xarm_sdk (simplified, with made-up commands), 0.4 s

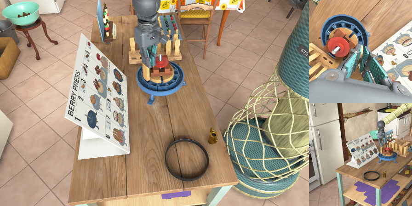R 729 -213 200, 0 -1 -100, 95 31 0, 8. Base. Camera 909 414 726, -19 -61 -77, -95 32 -1
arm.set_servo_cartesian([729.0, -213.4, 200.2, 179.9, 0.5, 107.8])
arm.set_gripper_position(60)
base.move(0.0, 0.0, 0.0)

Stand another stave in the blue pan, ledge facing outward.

arm.set_servo_cartesian([728.8, -214.0, 197.4, 180.2, 0.5, 107.8])
arm.set_gripper_position(0)
